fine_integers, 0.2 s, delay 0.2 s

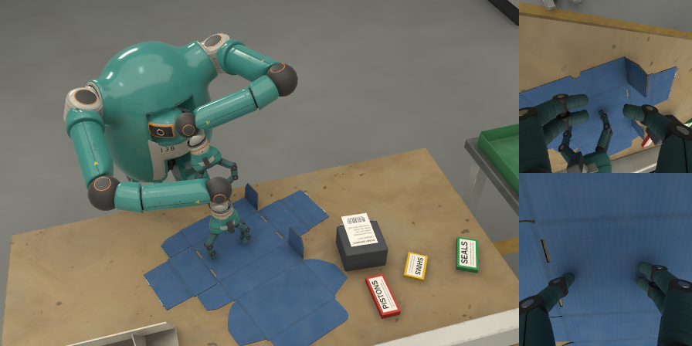R 512 -52 869, 2 1 -100, -1 100 1, 89, tips 0 -53 145, 12 54 147, -12 52 146. L 372 20 958, 31 19 -93, 27 92 28, 42, tips 0 31 129, 12 -29 131, -12 -29 131. Base. Camera 1487 -505 2180, -62 37 -69, 55 83 -5
51160,-5213,86874,-154,31234,178,8917,0,-5327,14528,1152,5381,14666,-1152,5219,14644,37182,2023,95839,4593,27972,3544,4247,0,3056,12931,1152,-2932,13092,-1151,-2870,13069,0,0,0

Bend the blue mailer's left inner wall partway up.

51125,-5167,85492,-117,31235,-89,8891,0,-5102,14658,1151,5821,14658,-1151,5231,14635,44919,11049,94261,1258,29043,761,4306,0,3093,12921,1152,-2902,13070,-1152,-2893,13078,-4,-1,0
